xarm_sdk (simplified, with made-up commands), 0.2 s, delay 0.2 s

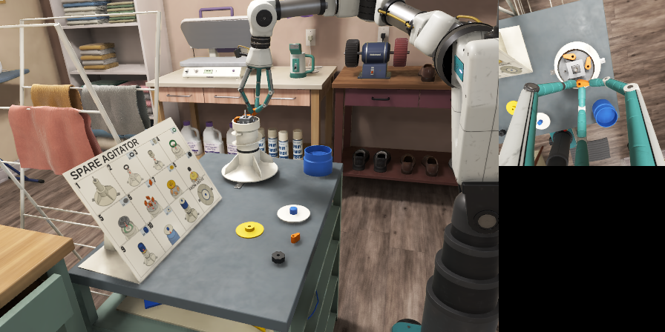R 612 -336 235, 14 -6 -99, -69 -72 -5, 15, tips 0 -18 199, 19 11 199, -1 1 198. Base. Camera 214 843 586, 32 -86 -41, -95 -32 -7
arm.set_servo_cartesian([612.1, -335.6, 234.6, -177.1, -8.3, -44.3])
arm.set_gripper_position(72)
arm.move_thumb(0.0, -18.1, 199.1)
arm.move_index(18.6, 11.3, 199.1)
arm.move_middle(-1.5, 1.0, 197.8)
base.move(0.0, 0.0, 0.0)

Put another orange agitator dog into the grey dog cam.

arm.set_servo_cartesian([611.8, -335.1, 231.8, -176.9, -8.1, -44.6])
arm.set_gripper_position(0)
arm.move_thumb(0.0, -13.1, 197.9)
arm.move_index(13.1, 6.5, 197.4)
arm.move_middle(-0.5, 0.7, 197.7)
base.move(0.1, -0.1, 0.0)
